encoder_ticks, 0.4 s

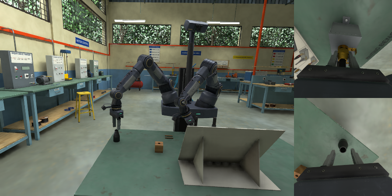R joints 23 46 -33 80 13 45 -5, 418 -551 106, 0 0 -100, -74 -67 0, 50. L joints -37 71 3 83 -43 69 -18, 416 -21 100, 0 49 -87, -100 -2 -1, 34. Torso joints 589. Base. Camera 1428 -295 515, -98 -5 -19, -6 100 3
2314,2566,1669,2958,2197,2561,1987,50,1631,2861,2087,2990,1564,2833,1838,34,589,0,0,2048

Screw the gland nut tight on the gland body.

2313,2566,1668,2957,2197,2563,1988,50,1591,2782,2085,3232,1234,2617,1641,0,588,0,0,2048
